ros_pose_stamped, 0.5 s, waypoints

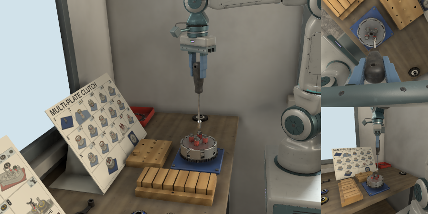R 398 44 1127, -1 0 -100, 83 -55 0, 31. Base. Camera 230 1056 1402, 27 -90 -35, -96 -26 -6
pose: {position: {x: 0.3977, y: 0.0441, z: 1.1265}, orientation: {x: -0.881, y: -0.474, z: 0.003, w: 0.001}}
gripper: {position: 0.0314}
base: {forward: 0.0000, left: 0.0000, turn_left: 0.000}

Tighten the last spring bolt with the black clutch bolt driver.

pose: {position: {x: 0.3975, y: 0.0428, z: 1.1240}, orientation: {x: -0.607, y: -0.795, z: 0.003, w: 0.000}}
gripper: {position: 0.0212}
base: {forward: -0.0001, left: 0.0000, turn_left: 0.000}
